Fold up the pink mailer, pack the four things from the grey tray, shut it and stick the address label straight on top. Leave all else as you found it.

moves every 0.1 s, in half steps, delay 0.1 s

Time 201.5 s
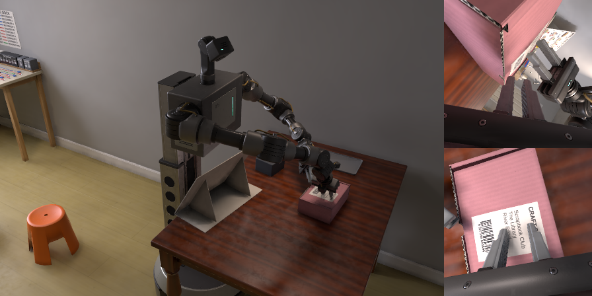C529 R625770628528588539581500442030e550684581 L611765650502528404534410474013e586729771

R498512499 L553472570
R498500499 L566478566e509450530
R492486503 L567480562
R467482521 L566480564
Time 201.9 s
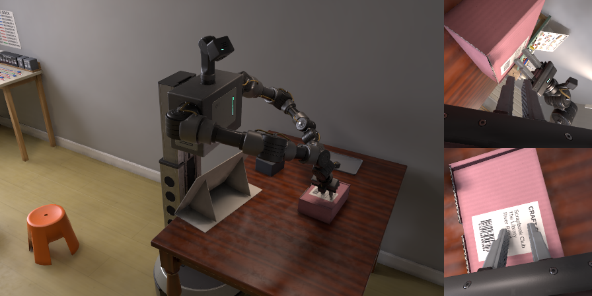C529 R624770628528588539581500442030e550684581 L622759665502528404534410474013e587718781

R446490536 L557480560
R459512526 L535486536
R485528509 L512494512
R498526499
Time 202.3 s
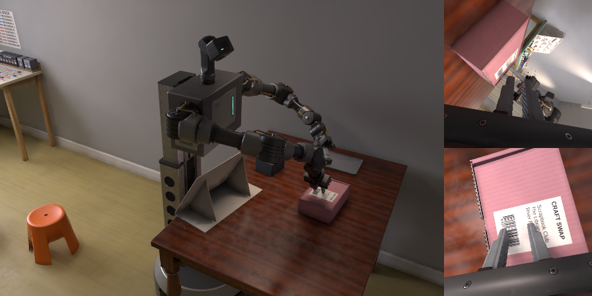C529 R616770633528588538581499442030e549682576 L632755675502528404534410474013e588711784

hold
hold
hold
hold
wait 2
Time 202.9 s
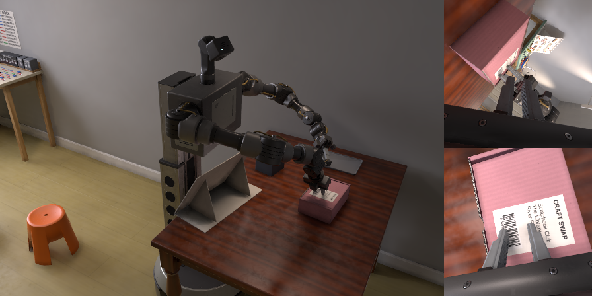C529 R617771634529588539581499442030e549683576 L632755675502528404534410474013e588711784

L503502497
hold
hold
hold
R494474489498502504540 L469480481511502511537
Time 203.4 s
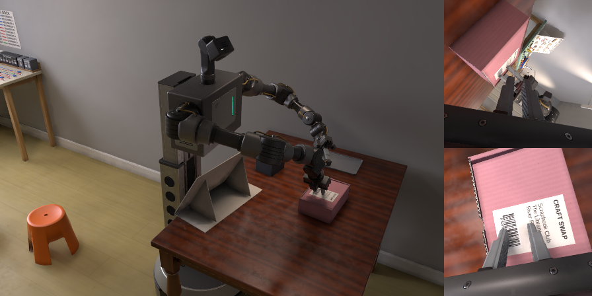C529 R617771634529588539581499442030e549683576 L632756675502528404534410474013e588711784

R488438476498502504540 L438458461523502523500
R482424454500500500540 L424448453529504525500
R470436431502498501540 L422446453529504525500
R468448422502500501540 L424448453529504525500
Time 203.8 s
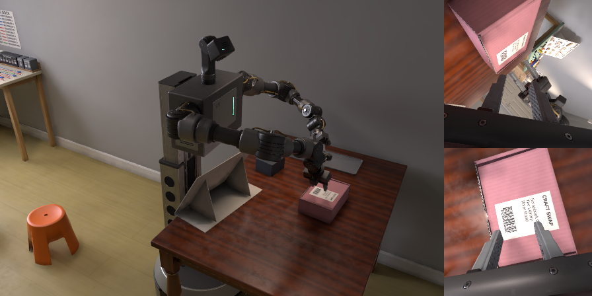C529 R614759626528588538581499441057e546675570 L620747667494543410546421460044e591707784

R470450421 L426450454528504527500
R471452423 L427452457528504527500
R469450422 L425450456529504525500
R468450422 L423448455529506525500
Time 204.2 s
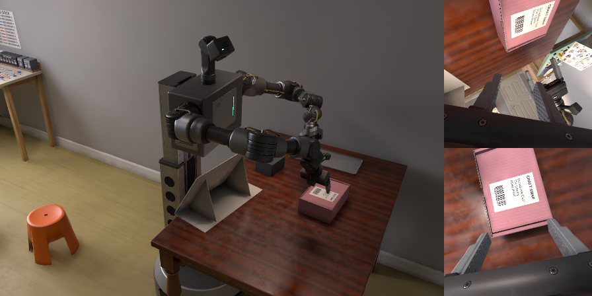C529 R607748609528588538581500441090e537667555 L604736658483559421559442444050e599703774

R468450420 L424448453528506527500
R470452421e450456458 L425450452530504527500e557456394
R469452422499498502500e451456462 L424450453531504526500
R469450424 L422454459529504525500e541436396
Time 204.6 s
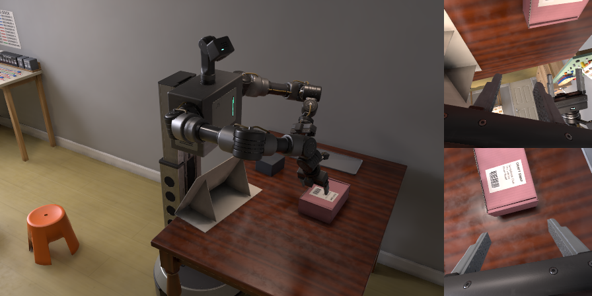C529 R600738592528588538581500441090e526658544 L587725648469570436566467432050e612697754

R469454429 L418462464529504525500e530438402
R482470456 L413472470533502520500e521436403
L407480474534500516500e515430396
R500502500 L406490481536498513500e507432395
